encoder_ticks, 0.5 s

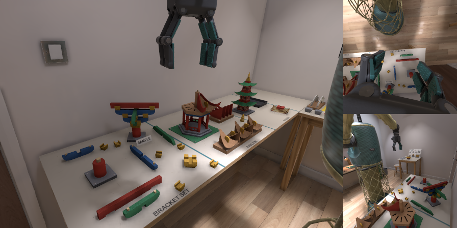R joints 113 0 85 120 109 74 -54, 376 245 458, 0 0 -100, 18 98 0, 81. Torso joints 815. Camera 57 483 502, 78 -49 -38, -52 -85 3
3338,2053,3013,3412,3284,2894,1435,81,815

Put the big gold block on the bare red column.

3286,2112,2893,3440,3175,2832,1490,72,815
